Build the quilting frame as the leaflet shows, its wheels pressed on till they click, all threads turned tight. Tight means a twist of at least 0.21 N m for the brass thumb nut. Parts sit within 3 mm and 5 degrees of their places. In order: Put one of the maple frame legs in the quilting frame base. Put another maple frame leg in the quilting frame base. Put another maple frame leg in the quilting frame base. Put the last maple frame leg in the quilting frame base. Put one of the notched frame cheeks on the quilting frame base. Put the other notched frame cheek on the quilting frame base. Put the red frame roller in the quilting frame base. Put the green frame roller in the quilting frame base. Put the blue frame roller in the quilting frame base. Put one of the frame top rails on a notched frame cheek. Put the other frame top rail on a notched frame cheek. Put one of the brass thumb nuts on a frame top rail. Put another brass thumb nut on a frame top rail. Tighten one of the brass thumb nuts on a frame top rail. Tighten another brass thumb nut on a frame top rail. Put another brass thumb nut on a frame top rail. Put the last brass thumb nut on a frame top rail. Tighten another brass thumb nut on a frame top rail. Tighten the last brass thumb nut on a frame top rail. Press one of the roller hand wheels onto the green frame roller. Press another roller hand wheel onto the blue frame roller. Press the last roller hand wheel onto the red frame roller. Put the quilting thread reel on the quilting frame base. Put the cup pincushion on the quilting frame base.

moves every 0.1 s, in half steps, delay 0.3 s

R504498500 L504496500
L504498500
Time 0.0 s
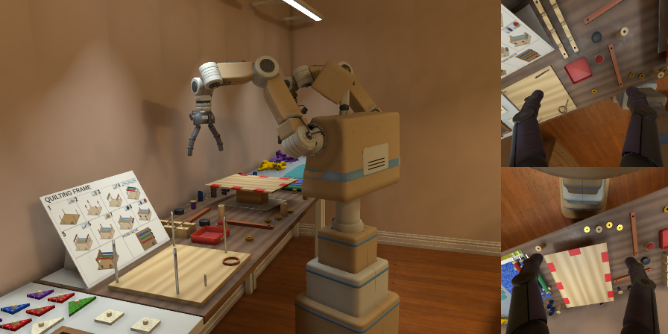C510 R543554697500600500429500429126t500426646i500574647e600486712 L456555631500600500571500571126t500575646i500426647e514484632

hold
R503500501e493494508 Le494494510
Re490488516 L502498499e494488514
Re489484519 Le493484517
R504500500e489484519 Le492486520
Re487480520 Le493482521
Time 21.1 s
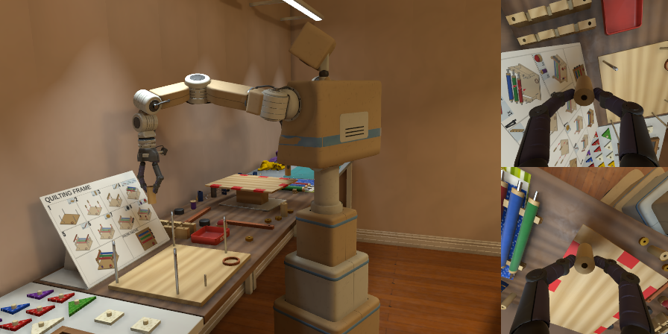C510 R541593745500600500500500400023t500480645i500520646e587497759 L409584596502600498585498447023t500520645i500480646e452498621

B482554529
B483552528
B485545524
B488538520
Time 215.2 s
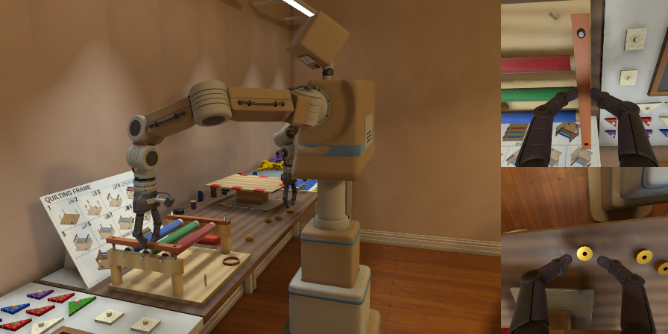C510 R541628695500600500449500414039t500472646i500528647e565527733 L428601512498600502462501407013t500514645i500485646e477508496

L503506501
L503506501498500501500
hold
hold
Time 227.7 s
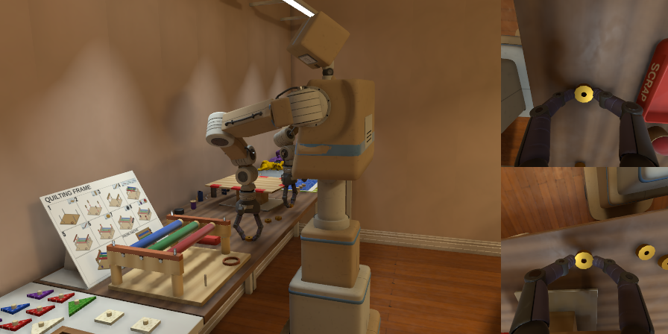C510 R541628695500600500443500418022t500479645i500518646e564527732 L494635611500600500404500527022t500519645i500480646e476531573

R486454489500474500500 L490452494500496500500
R475428485500454500500 L478446491500470500500
R468410480502440499500e465438492 L467452487500442500500
R460402477502432499500e457428485 L455456484500426500500
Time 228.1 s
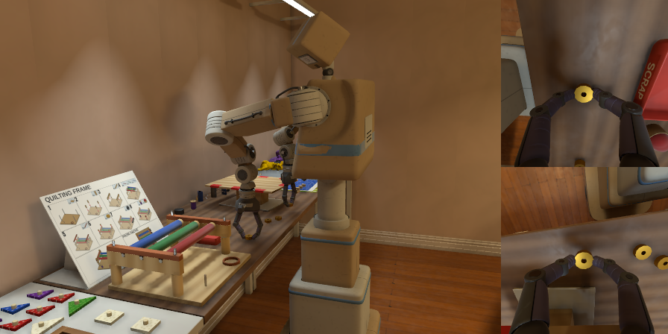C510 R539626695499600500448499415022t500479645i500518646e564526732 L494632610500600500404500526022t500519645i500480646e476530572

R457410474501430497500 L447456483500422500500
R455434475499426498500 L445456482500418500500
R459466475500426500500 L444456480500418500500
R463484478500426500500 L444456480500420500500
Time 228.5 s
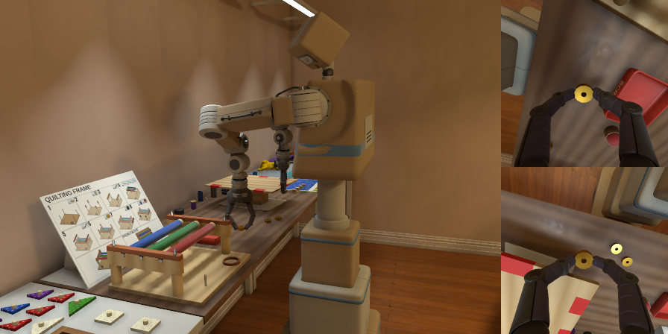C510 R532608691499600500488500401022t500479645i500518646e558515731 L486622608500600500401500485022t500519645i500480646e472524566

R463488478500422500500 L445456482500418500500e489476472
R463488478500420500500 L447458483500418500500e492464479
R462490476500422500500 L450460484500420500500e494458487
R460490477500424500500 L444456480500420500500e494462483
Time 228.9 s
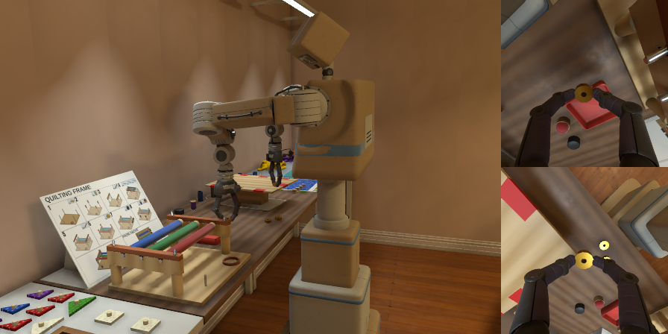C510 R524601687500600500541500409022t500479645i500518646e551508726 L474613605500600500426500433022t500519645i500480646e468521558

R459490475501422502500 L436452478501420502500e498458483
R457488476499422503500 L437458479501420502500e498466487
R459490475498422501500 L443466483500420500500e499480494
R460490477500422500500 L447470483500418500500e502482499
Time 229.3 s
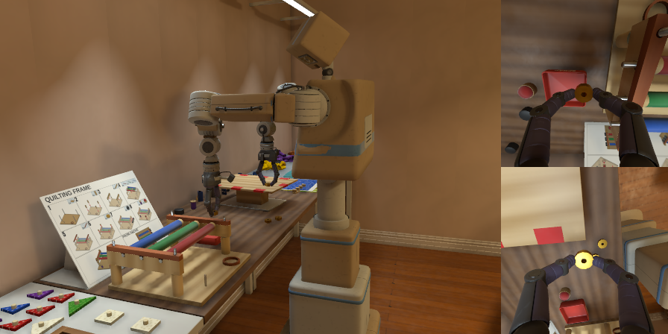C510 R515600682501600500584499445022t500479645i500518646e544506721 L462605601500600500476500403022t500519645i500480646e467513554

R460490477501422502500 L449474482500420500500e500490500
R460488477499422503500 L449474482500420500500e501496502
R460488477499422503500e474484459 L452478483500420500500e503494512
R460492477500422500500 L450480484498420501500e504496518
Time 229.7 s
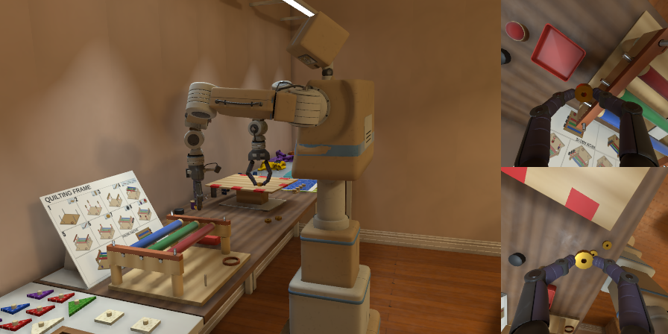C510 R506598677501600500600499499022t500479645i500518646e537504714 L449598598500600500534500406022t500519645i500480646e466507551

R458488478501422502500 L448478485499426503500
R460490477500420500500 L457486485501438502500
R461490479500422500500 L470492488500456500500
R460488477499422503500 L486494494500474500500
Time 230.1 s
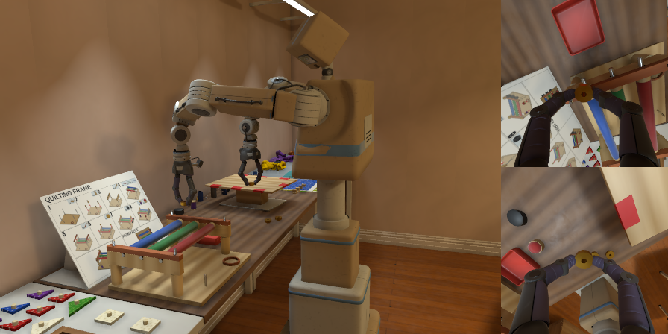C510 R497596673501600500585500552022t500479645i500518646e532500706 L438594594500600500580500440022t500519645i500480646e467505552

R460490477499420503500 L496496497
R461490479501420502500 L504496498
R461490479500424500500
R461488479500426500500t500521491i500472487
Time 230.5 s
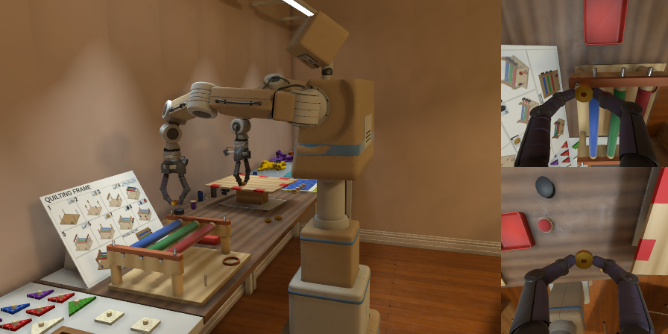C510 R488595668500600500544500590022t500479645i500518646e527497697 L432593592500600501593500464022t500519645i500480646e467507554

R466490481499434503500
R473492486499446503500e488510466
R482494491500460500500
R496496495500480500500
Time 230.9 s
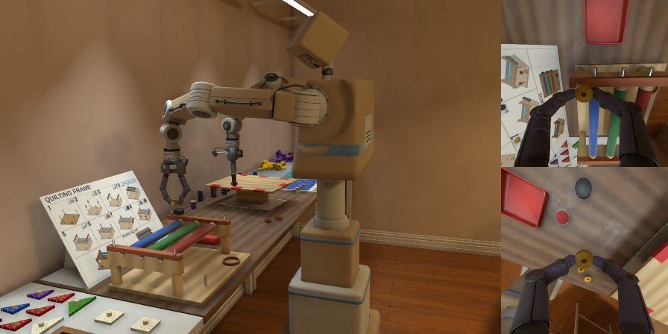C510 R479593664501600500492500600022t500479645i500518646e523496686 L432593592500600500593500464022t500519645i500480646e467507554

hold
hold
R503496501
R503496501500500500500
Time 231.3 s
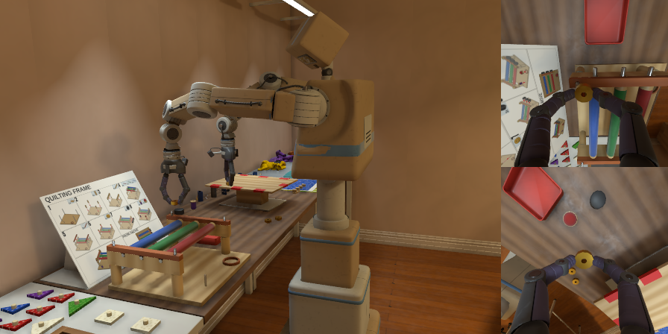C510 R475593662500600500468500595022t500479645i500518646e522496681 L432593592500600500593500464022t500519645i500480646e467507554

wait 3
R505498502 L507496501
R506498504 L510496502
R506498504
R505498502
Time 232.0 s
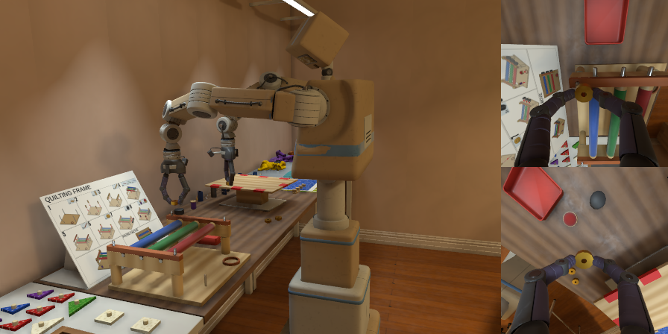C510 R475593662500600500468500595022t500479645i500518646e522496681 L432593592500600500593500464022t500519645i500480646e467507554

hold
hold
B500501500
B502508503
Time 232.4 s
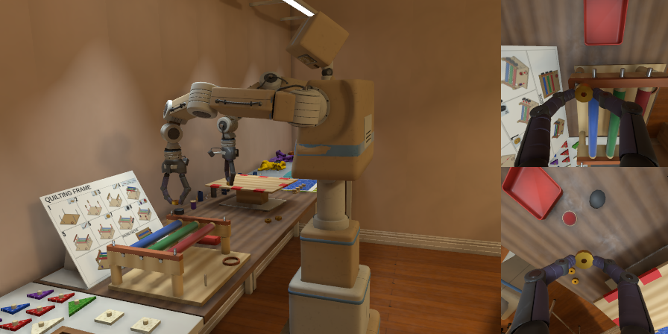C510 R476593662500600500468500595022t500479645i500518646e522496682 L432593593500600500593500464022t500519645i500480646e467507554

B506520507
B510533512
B513544516
B515553519
B517560522
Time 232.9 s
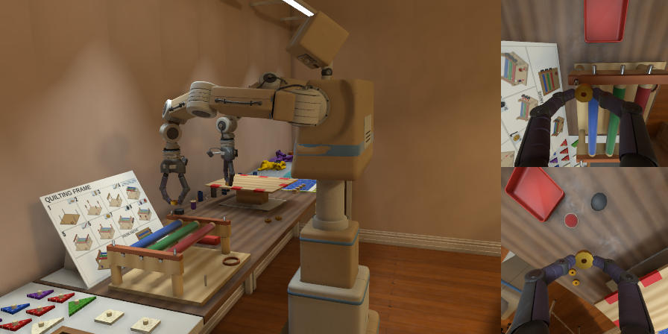C510 R474593660500600500467500594022t500479645i500518646e519496678 L431592590500600500594500465022t500519645i500480646e465507550

B517564523
B518564523
B517560522
B516556521
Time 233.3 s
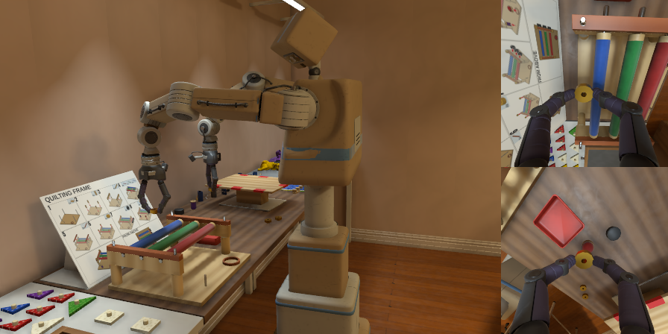C510 R457593637500600500462500593022t500479645i500518646e502496658 L418593564500600500595500470022t500519645i500480646e455507528

B513548518
B510538514
B507525509
B504512504
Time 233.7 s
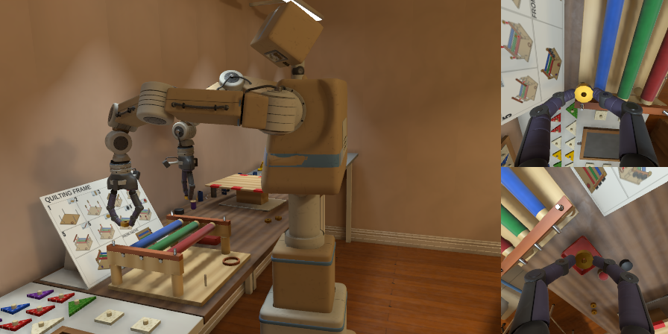C510 R438593608500600500457500590022t500479645i500518646e482496634 L404593534500600501597500476022t500519645i500480646e444507500

hold
hold
hold
hold
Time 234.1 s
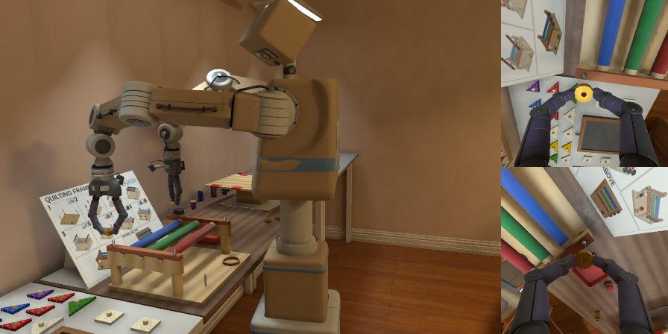C510 R431593595500600500454500589022t500479645i500518646e474496622 L399593519500600501598500479022t500519645i500480646e439507487

hold
hold
hold
R507508501 L506508499
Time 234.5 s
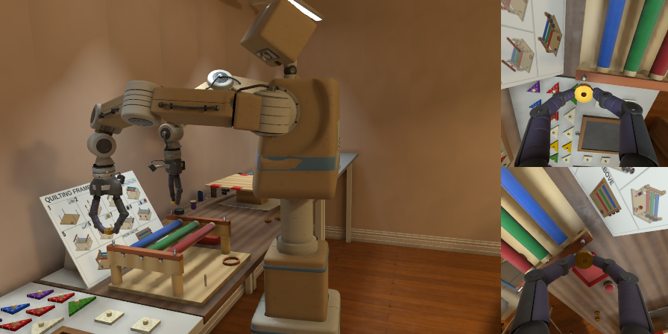C510 R431593596500600500454500589022t500479645i500518646e474496622 L399593520500600500598500479022t500519645i500480646e439507487

R510518497498498501500 L505518497
R508514498 L505514497
hold
hold
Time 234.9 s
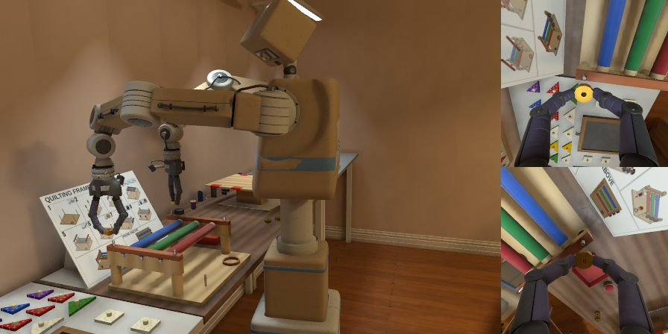C510 R431594595500600500454500589022t500479645i500518646e474496622 L399594520500600500598500479022t500519645i500480646e439507487

hold
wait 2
L504498498
R502498499
hold
